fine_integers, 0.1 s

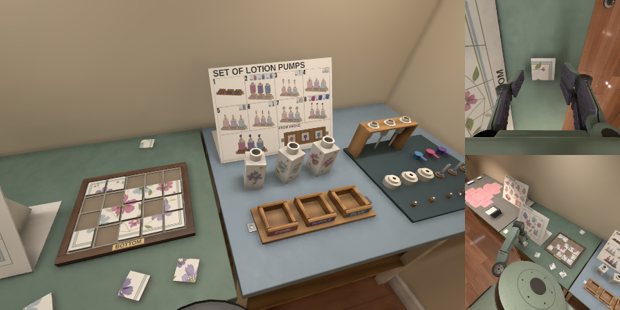R 429 498 57, 0 -1 -100, -100 -7 0, 62. Base. Camera 237 -19 512, 72 -17 -68, -23 -97 0
42867,49769,5738,22910,-21404,125,6158,0,0,0

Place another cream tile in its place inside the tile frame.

42770,50091,5120,22946,-21442,28,6158,0,8,0
